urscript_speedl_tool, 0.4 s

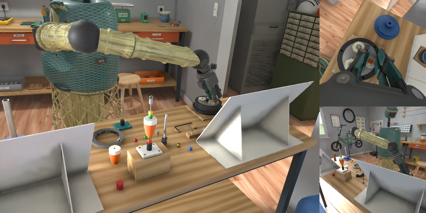R 290 513 1198, 46 84 30, 56 0 -83, 23. Camera 613, 2 44 90, 100 -5 0

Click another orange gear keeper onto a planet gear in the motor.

speedl(in_tool([0.006, 0.000, -0.008, 0.00, 0.00, 0.00]), a=5)
rq_move(191)
